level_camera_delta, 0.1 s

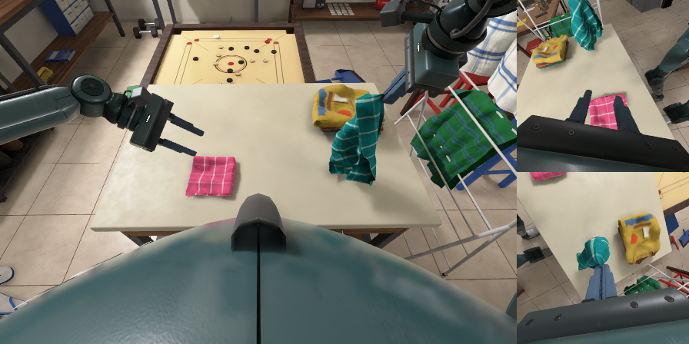R 252 287 378, -8 96 28, 18 -26 95, 2. L -148 410 370, 80 60 -1, -30 39 -87, 40. Base. Head 0 55. Camera 1351, 0 82 57, 100 0 0

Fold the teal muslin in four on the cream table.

R480473494506490497501 L518496497490493493500
